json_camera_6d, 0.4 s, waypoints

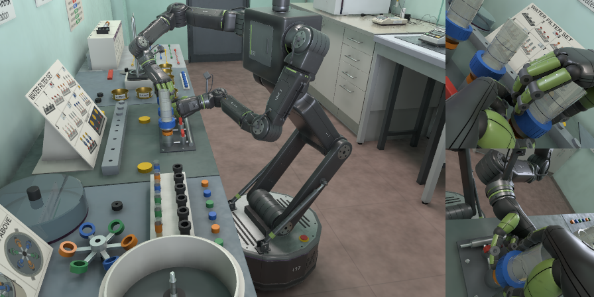R -241 -208 1498, 0 88 47, 79 29 -53, 52, tips 16 16 124, 21 83 125, 4 82 125, -13 76 121, -27 87 109. L -231 -180 1507, -88 -1 47, 43 -43 80, 29, tips 15 -17 124, 14 -77 125, 6 -45 63, -11 -43 56, -22 -41 51. Base. Camera 1409, 1 -88 -47
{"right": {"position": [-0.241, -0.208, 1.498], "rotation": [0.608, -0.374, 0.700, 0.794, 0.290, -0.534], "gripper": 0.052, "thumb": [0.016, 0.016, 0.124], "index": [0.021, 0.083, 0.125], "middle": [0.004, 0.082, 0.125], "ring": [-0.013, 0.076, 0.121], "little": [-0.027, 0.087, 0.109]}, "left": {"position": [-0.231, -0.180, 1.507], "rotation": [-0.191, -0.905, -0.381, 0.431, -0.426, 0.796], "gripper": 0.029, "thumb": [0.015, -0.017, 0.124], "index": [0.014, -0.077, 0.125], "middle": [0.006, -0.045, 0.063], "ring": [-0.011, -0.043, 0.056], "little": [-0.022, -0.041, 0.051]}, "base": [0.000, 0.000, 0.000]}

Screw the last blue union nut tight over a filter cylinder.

{"right": {"position": [-0.242, -0.208, 1.499], "rotation": [0.986, -0.066, 0.153, 0.166, 0.466, -0.869], "gripper": 0.037, "thumb": [0.017, 0.047, 0.116], "index": [0.020, 0.063, 0.123], "middle": [0.004, 0.070, 0.123], "ring": [-0.013, 0.076, 0.121], "little": [-0.027, 0.087, 0.109]}, "left": {"position": [-0.232, -0.180, 1.508], "rotation": [-0.193, -0.905, -0.380, 0.431, -0.426, 0.795], "gripper": 0.013, "thumb": [0.016, -0.032, 0.122], "index": [0.017, -0.058, 0.122], "middle": [0.006, -0.044, 0.063], "ring": [-0.011, -0.043, 0.055], "little": [-0.021, -0.041, 0.052]}, "base": [0.000, 0.000, 0.000]}
